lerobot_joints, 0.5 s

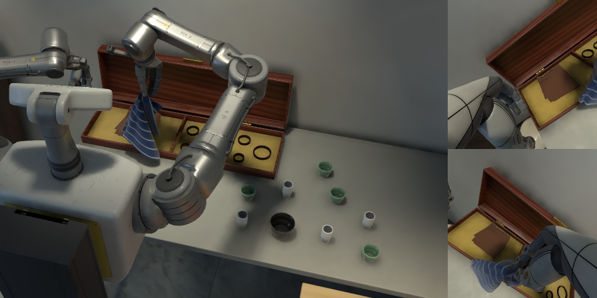R joints 93 35 -69 87 -102 89 -109, 589 35 293, -28 0 -96, 96 0 -28, 0, tips 17 43 134, 26 53 135, 7 54 135, -11 52 132. L joints 63 71 -56 126 70 -84 69, 583 262 242, -26 0 -97, -97 0 26, 49, tips 13 -18 134, 25 -83 136, 6 -83 136, -11 -83 132. Torso joints 740. Base. Camera -617 -496 1382, 68 16 -72, 24 -97 2
{"right_j1.pos": 93.1, "right_j2.pos": 34.7, "right_j3.pos": -68.8, "right_j4.pos": 87.5, "right_j5.pos": -102.3, "right_j6.pos": 89.1, "right_j7.pos": -108.9, "right_grip.pos": 0, "right_thumb_x.pos": 17.3, "right_thumb_y.pos": 42.8, "right_thumb_z.pos": 134.0, "right_index_x.pos": 26.4, "right_index_y.pos": 53.3, "right_index_z.pos": 135.4, "right_middle_x.pos": 6.7, "right_middle_y.pos": 54.2, "right_middle_z.pos": 134.8, "right_ring_x.pos": -11.0, "right_ring_y.pos": 51.8, "right_ring_z.pos": 131.8, "left_j1.pos": 62.8, "left_j2.pos": 71.3, "left_j3.pos": -56.1, "left_j4.pos": 126.4, "left_j5.pos": 70.0, "left_j6.pos": -83.9, "left_j7.pos": 68.7, "left_grip.pos": 47, "left_thumb_x.pos": 13.3, "left_thumb_y.pos": -18.2, "left_thumb_z.pos": 133.9, "left_index_x.pos": 24.8, "left_index_y.pos": -83.2, "left_index_z.pos": 135.7, "left_middle_x.pos": 6.4, "left_middle_y.pos": -82.9, "left_middle_z.pos": 135.6, "left_ring_x.pos": -11.4, "left_ring_y.pos": -83.2, "left_ring_z.pos": 131.5, "t1.pos": 739.9, "forward.pos": 0.0, "left.pos": 0.0, "turn_left.pos": 0.0}

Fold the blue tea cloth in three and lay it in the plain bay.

{"right_j1.pos": 93.0, "right_j2.pos": 36.4, "right_j3.pos": -67.6, "right_j4.pos": 97.4, "right_j5.pos": -97.3, "right_j6.pos": 93.0, "right_j7.pos": -100.8, "right_grip.pos": 0, "right_thumb_x.pos": 22.0, "right_thumb_y.pos": 78.5, "right_thumb_z.pos": 115.2, "right_index_x.pos": 18.4, "right_index_y.pos": 31.5, "right_index_z.pos": 123.9, "right_middle_x.pos": 5.3, "right_middle_y.pos": 44.3, "right_middle_z.pos": 128.9, "right_ring_x.pos": -11.0, "right_ring_y.pos": 51.7, "right_ring_z.pos": 131.8, "left_j1.pos": 60.8, "left_j2.pos": 76.4, "left_j3.pos": -54.2, "left_j4.pos": 135.3, "left_j5.pos": 74.5, "left_j6.pos": -85.3, "left_j7.pos": 72.7, "left_grip.pos": 47, "left_thumb_x.pos": 13.1, "left_thumb_y.pos": -17.9, "left_thumb_z.pos": 133.9, "left_index_x.pos": 24.7, "left_index_y.pos": -83.3, "left_index_z.pos": 135.6, "left_middle_x.pos": 6.6, "left_middle_y.pos": -83.1, "left_middle_z.pos": 135.8, "left_ring_x.pos": -11.3, "left_ring_y.pos": -83.1, "left_ring_z.pos": 131.4, "t1.pos": 739.7, "forward.pos": -0.1, "left.pos": 0.1, "turn_left.pos": 0.0}
